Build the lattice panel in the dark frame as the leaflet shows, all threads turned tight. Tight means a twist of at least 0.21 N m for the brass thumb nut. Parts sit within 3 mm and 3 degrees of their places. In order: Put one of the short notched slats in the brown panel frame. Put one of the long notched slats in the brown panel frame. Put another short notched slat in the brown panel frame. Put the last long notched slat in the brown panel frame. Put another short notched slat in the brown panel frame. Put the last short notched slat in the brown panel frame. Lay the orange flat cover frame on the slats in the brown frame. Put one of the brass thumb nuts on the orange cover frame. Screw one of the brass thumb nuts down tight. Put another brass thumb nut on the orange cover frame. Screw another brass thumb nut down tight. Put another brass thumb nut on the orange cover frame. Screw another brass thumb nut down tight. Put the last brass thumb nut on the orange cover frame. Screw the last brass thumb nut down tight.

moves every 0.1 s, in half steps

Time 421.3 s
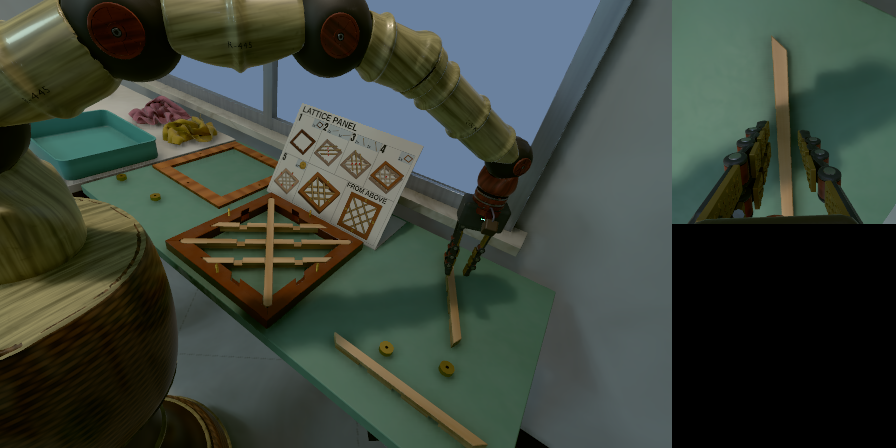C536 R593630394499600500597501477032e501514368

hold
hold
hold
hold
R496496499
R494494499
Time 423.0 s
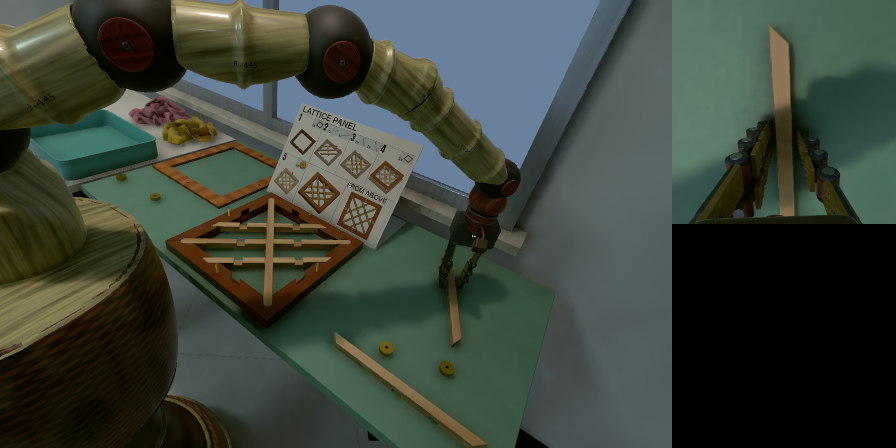C536 R592641394499600500597501477028e502521369

hold
hold
hold
hold
R498482500
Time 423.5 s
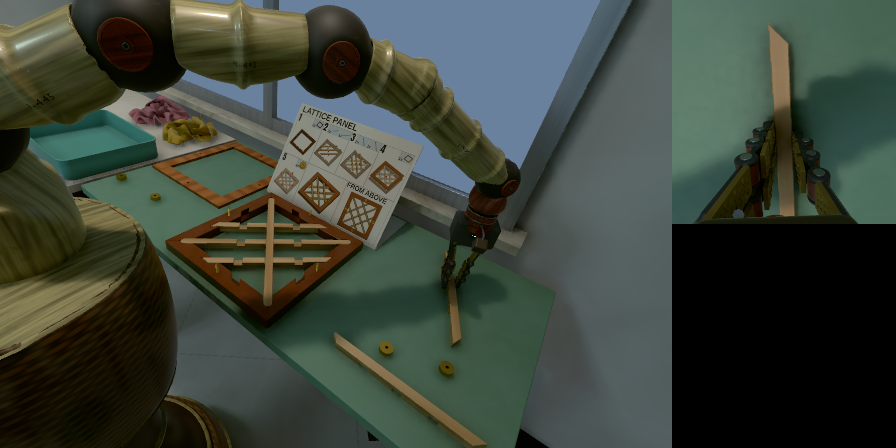C536 R592641394499600500597501477018e502521369

R496464499
R492436500
R482420498
R460420496500496500500
R433432496500494502500
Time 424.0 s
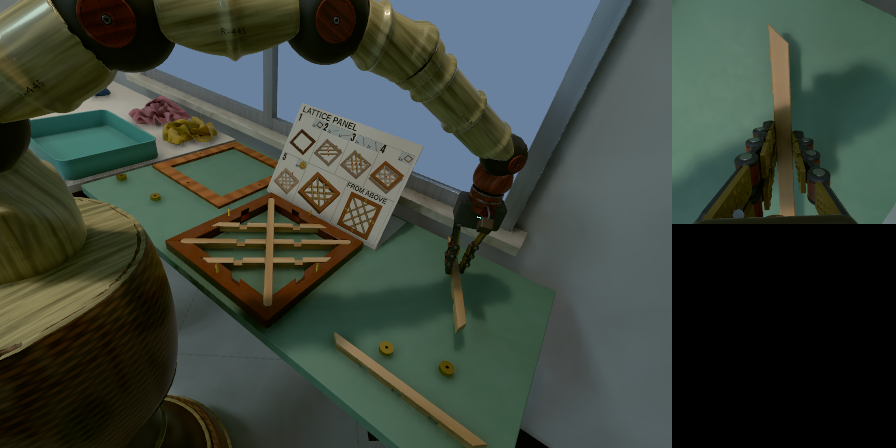C536 R589627394500600501597500478018e498508368

R402458494500490502500
R382476495498488501500
R367494498500488502500
R367496504500488502500
R370498517500488502500
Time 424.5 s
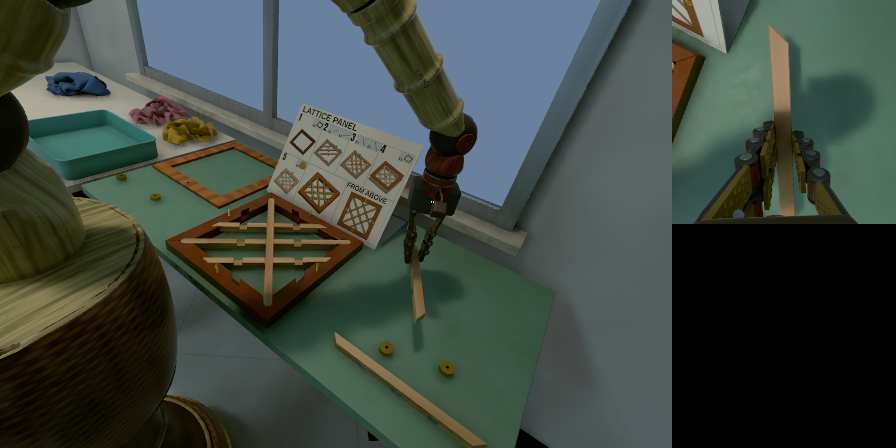C536 R560621393501600500599499487018e482485368

R374498533500486502500
R376498549500486502500
R380496561500488502500
R380496567500488502500
R382498567501488502500
